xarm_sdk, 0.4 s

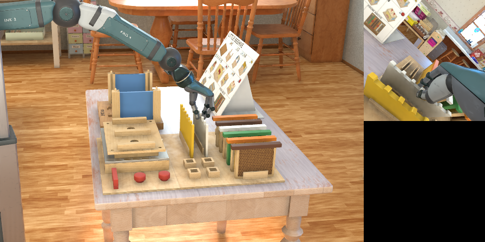R -101 -754 121, 0 0 -100, -23 -97 0, 3, tips 15 37 125, 24 55 126, 6 55 125. Base. Camera -1694 37 804, 85 -38 -37, -40 -91 2
arm.set_servo_cartesian([-100.9, -754.2, 121.0, 179.9, 0.1, -13.1])
arm.set_gripper_position(23)
arm.move_thumb(15.3, 37.1, 124.5)
arm.move_index(23.6, 54.6, 125.9)
arm.move_middle(6.3, 54.8, 125.3)
base.move(0.0, 0.0, 0.0)

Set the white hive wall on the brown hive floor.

arm.set_servo_cartesian([-101.7, -753.7, 169.8, 179.9, 0.0, -13.1])
arm.set_gripper_position(0)
arm.move_thumb(17.3, 57.2, 116.8)
arm.move_index(21.4, 44.1, 121.8)
arm.move_middle(5.6, 45.0, 120.4)
base.move(-0.1, 0.0, 0.0)
